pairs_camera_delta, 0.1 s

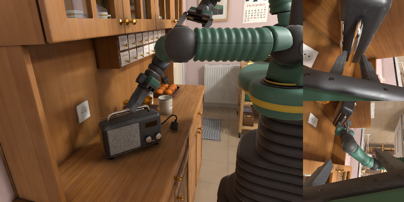R 172 -321 956, -49 73 -48, 87 37 -32, 110. L -81 24 866, -55 84 0, 44 28 -85, 35. Base. Camera 1353, -6 -94 -33

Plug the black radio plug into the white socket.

R: position x=+1 y=+0 z=+0 rotation rx=-0.1 ry=+0.0 rz=+0.1 | L: position x=+11 y=-31 z=+0 rotation rx=+1.0 ry=+3.9 rz=+3.9 grip=+3 | base forward=+0 left=+0 turn_left=+0.0
